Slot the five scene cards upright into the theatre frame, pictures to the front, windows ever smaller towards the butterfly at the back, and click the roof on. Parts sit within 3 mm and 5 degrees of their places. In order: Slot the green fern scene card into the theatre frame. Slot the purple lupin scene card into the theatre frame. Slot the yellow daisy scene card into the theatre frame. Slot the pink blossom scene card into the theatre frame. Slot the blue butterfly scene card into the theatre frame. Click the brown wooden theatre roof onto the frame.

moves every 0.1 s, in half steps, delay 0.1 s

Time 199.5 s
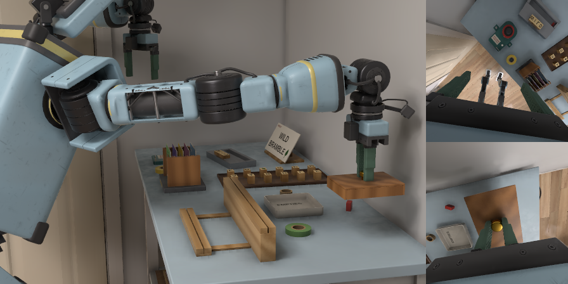C513 R578595581500600500524500403023e503550568 L446560731500600500572500430110e374519757

R445484558500468500500
R438492566500466500500
R430496574501466502500
R424500579501468502500
R423500582501468502500
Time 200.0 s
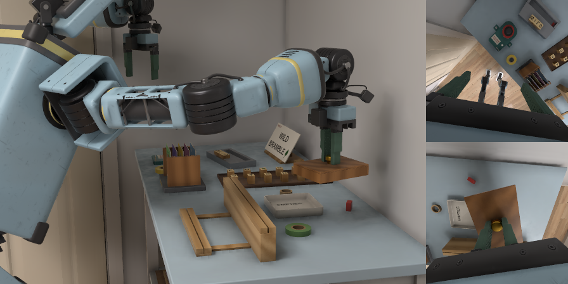C513 R561592600501600499552499415023e498553558 L446560731500600500572500430110e374519757

R423500582501468502500
R425500581501470502500
R423502582501470502500e506502508 Le500498500
R423502582501468502500
R423502582501468502500
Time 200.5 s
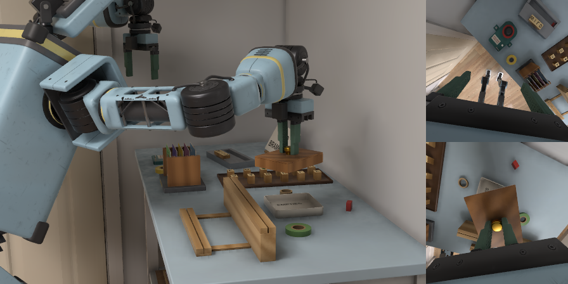C513 R540592622501600499575499434023e498553559 L446560731500600500572500430110e374519757

R423500582501470502500
R423502582501470502500
R425502581501468502500
R425500581501468502500e523482551
R424500579501470502500e523484555
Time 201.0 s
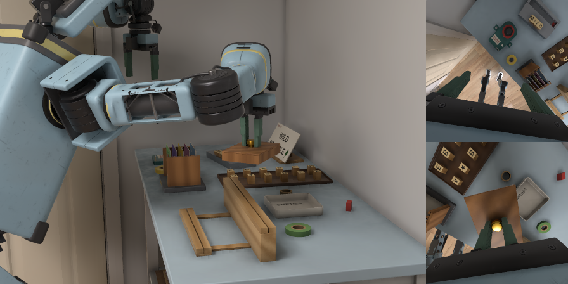C513 R519592644500600500591499458023e504548569 L446560731500600500572500430110e374519757

R422500580501470502500e522478562
R424500579500470500500e521476570
R425500581500470500500e519476579
R423500582501470502500e515476586
R422498580501470502500e510478590
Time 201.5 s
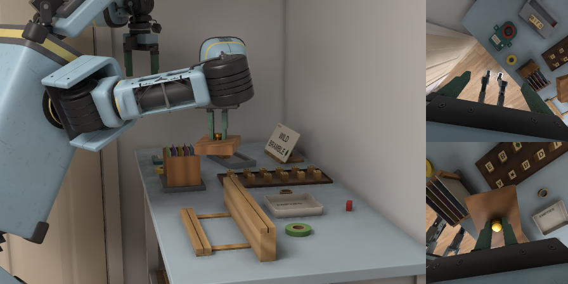C513 R498593666500600499599500486023e509542590 L446560731500600500572500430110e374519757

R424498579500470500500e506480594
R426500578500470500500e500480595
R428500577501470502500e493484596
R436500567501474502500e490490584
R454500548502482499500
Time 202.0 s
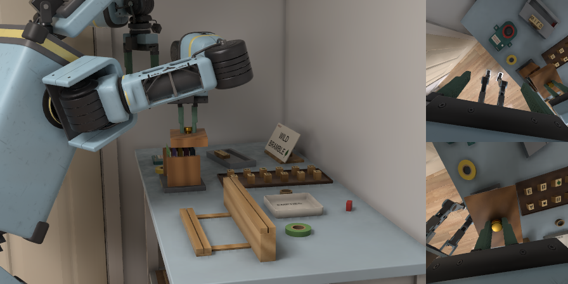C513 R480592685500600499599500511023e509538612 L446560731500600500572500430110e374519757

R474500525502490499500
R491500509
hold
R500500500
hold
R502500495
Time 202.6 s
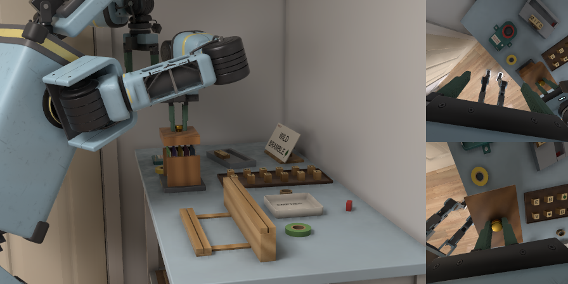C513 R475593690500600500598500518023e508536620 L446560731500600500572500430110e374519757

R504500485
R507506472
R507516464
R507524466
R505528482
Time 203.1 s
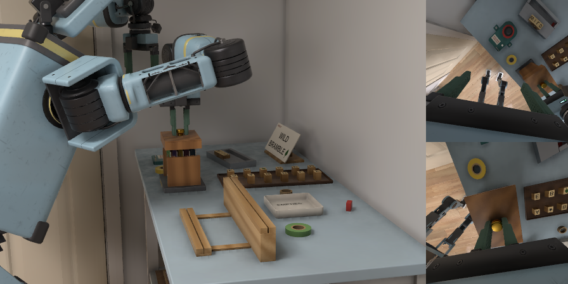C513 R476595684500600500598500518023e509537615 L446560731500600500572500430110e374519757

R500526496e505520497
R500520500
R500516500
R500514500
R500514500
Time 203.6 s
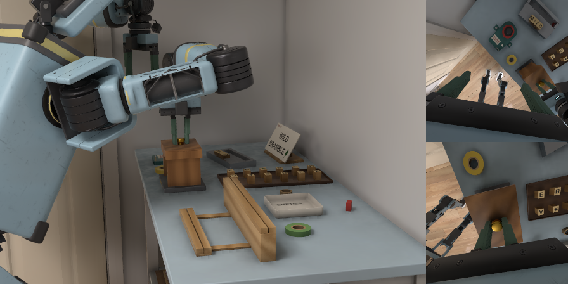C513 R477600682500600500598500518023e510541613 L446560731500600500572500430110e374519757

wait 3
R503508501
R502504499
R500500500
R500496500
hold
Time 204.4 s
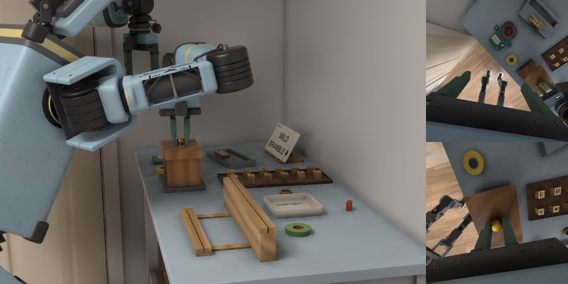C513 R476600682500600500598500518023e510541613 L446560731500600500572500430110e374519757

hold
R500498500
R500500500500500500528
hold
hold
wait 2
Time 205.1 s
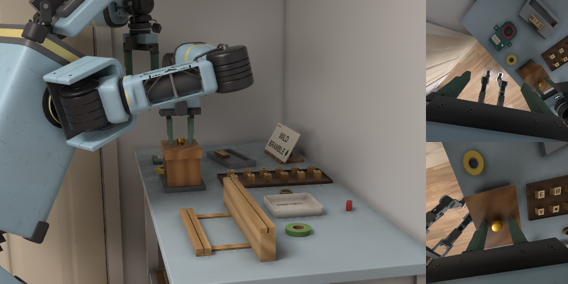C513 R476600682500600500598500518051e510541613 L446560731500600500572500430110e374519757

hold
R500498500
R500488500
R500472500
R501448497
R507428492e494476487
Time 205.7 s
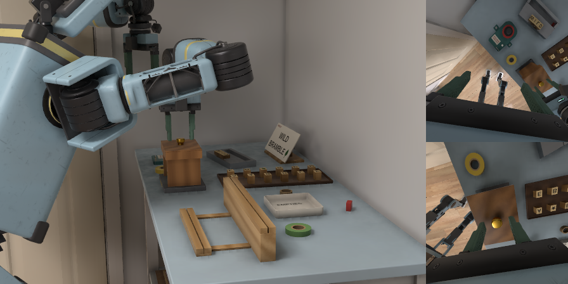C513 R476596682500600500598500518051e509539613 L446560731500600500572500430110e374519757

R521424479
R537430465
R546438457
R545448455
R534464464
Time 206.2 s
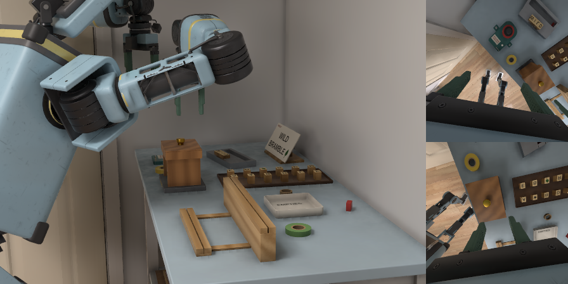C513 R485577674500600500598500518051e508533603 L446560731500600500572500430110e374519757

R523480478
R511492491
hold
hold
hold
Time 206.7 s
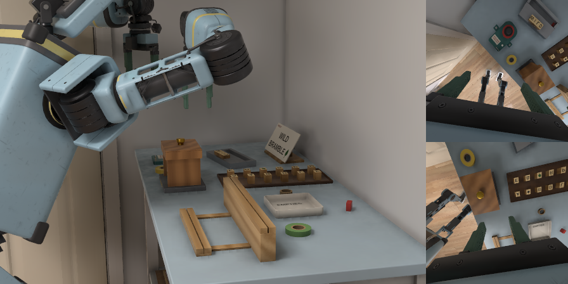C513 R489573670500600500598500518051e508532597 L446560731500600500572500430110e374519757

hold
hold
hold
hold
hold
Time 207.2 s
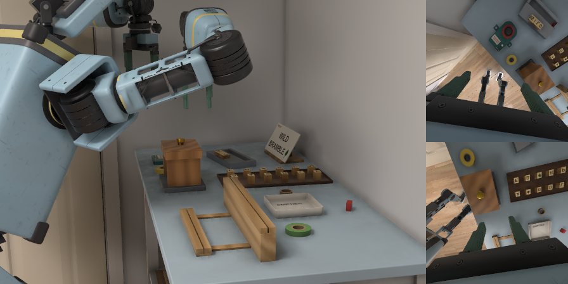C513 R489573670500600500598500518051e508532597 L446560731500600500572500430110e374519757

done
